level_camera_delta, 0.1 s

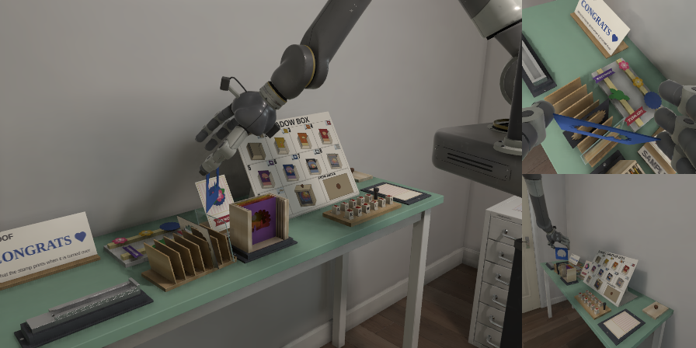R -114 264 1048, -73 68 9, -1 -15 99, 104, tips 0 -69 176, 30 58 178, 0 59 178, -30 65 178. Camera 538, 0 29 96, 100 1 0

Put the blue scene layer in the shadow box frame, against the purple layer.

R521495517498526502485t500505501i500500500m500500500r500493500
